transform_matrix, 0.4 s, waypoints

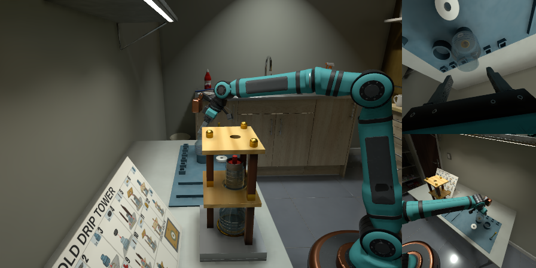R 823 -211 183, 49 -2 -87, 5 100 0, 78. Camera 586 912 562, 20 -92 -33, -98 -21 -2
matrix: -0.869 0.046 0.493 0.823 0.040 0.999 -0.022 -0.211 -0.493 0.001 -0.870 0.183; gripper: 0.078

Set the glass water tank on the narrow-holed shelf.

matrix: -0.869 0.045 0.493 0.823 0.040 0.999 -0.022 -0.210 -0.493 0.001 -0.870 0.145
